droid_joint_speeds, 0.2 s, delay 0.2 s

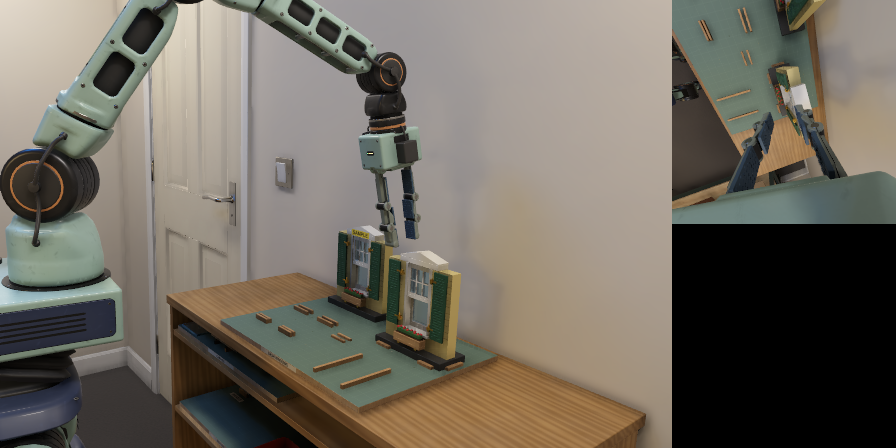R joints 30 27 20 91 -12 53 -101, 580 -147 249, 19 -5 -98, 98 9 18, 40. Torso joints 426. Base. Camera -89 -935 451, 55 82 -18, 83 -55 3

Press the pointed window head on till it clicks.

[0.11, -0.38, 0.03, 0.52, 0.14, -0.46, -0.08, 0.71, 0.000, 0.000, 0.000, 0.00]
